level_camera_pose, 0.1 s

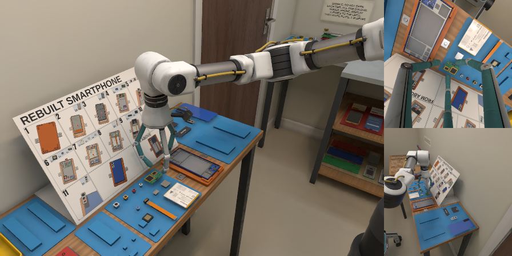R -88 562 675, 0 100 0, -58 0 -81, 44, tips 0 -29 200, 25 15 200, -24 14 200. Base. Camera 612, 1 54 84, 100 -1 0
R478640419500600500442500419044t500500500i500500500m500500500 B500500500

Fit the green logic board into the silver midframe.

R478641419500600500442500418045t500501500
